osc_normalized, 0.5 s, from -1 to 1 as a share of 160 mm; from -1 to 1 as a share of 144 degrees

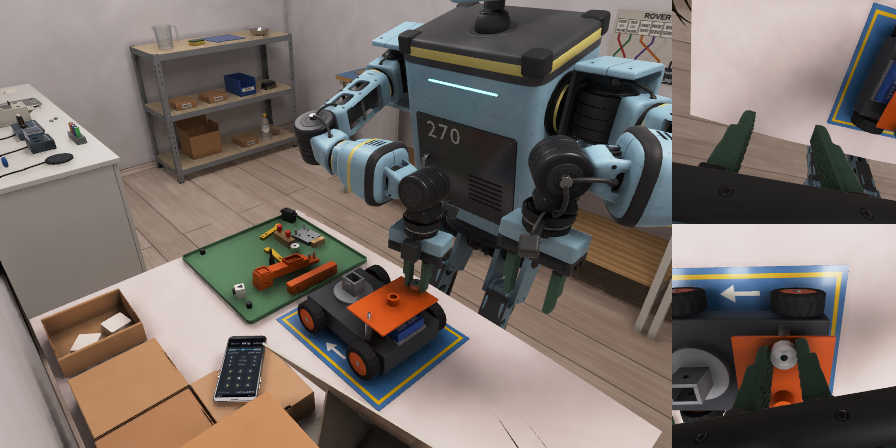R 347 107 932, 0 0 -100, -22 98 0, 23. L 363 336 1051, 0 1 -100, 2 -100 -1, 55. Base. Camera 945 579 1517, -55 -66 -51, -76 65 -2

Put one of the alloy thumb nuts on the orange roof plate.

[0.000, 0.002, -0.001, 0.000, 0.001, -0.423, 0.98, 0.000, 0.000, 0.000, 0.000, 0.000, 0.000, 0.01, 0.000, 0.000, 0.000]
